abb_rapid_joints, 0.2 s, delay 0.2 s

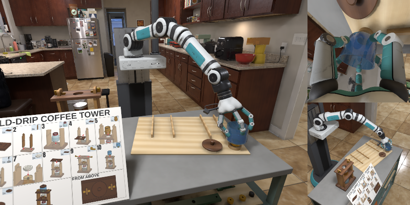R joints -26 70 56 0 24 -73, 795 360 94, 43 21 -87, -18 97 15, 84, tips 0 -49 146, 52 -17 146, 29 39 146, -30 42 146, -49 -17 146. Torso joints 776. Base. Camera 1380 -133 502, -91 19 -37, 21 98 -2
MoveAbsJ [-25.9,70.2,56.2,0.4,24.4,-72.5], vmax, fine, tool0;
g_MoveTo 83.5;
Set_thumb [0.0,-48.7,146.3];
Set_index [51.8,-16.8,146.5];
Set_middle [28.9,39.4,146.2];
Set_ring [-29.8,42.2,146.2];
Set_little [-48.8,-17.1,145.8];
Set_torso [776.0];
Set_base [0.0,0.0,0.0];

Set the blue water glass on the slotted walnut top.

MoveAbsJ [-26.0,67.5,58.0,0.2,25.3,-72.4], vmax, fine, tool0;
g_MoveTo 68.5;
Set_thumb [0.0,-24.6,138.6];
Set_index [17.3,-4.0,135.5];
Set_middle [5.2,8.1,131.2];
Set_ring [-8.2,12.3,134.7];
Set_little [-16.8,-2.1,134.8];
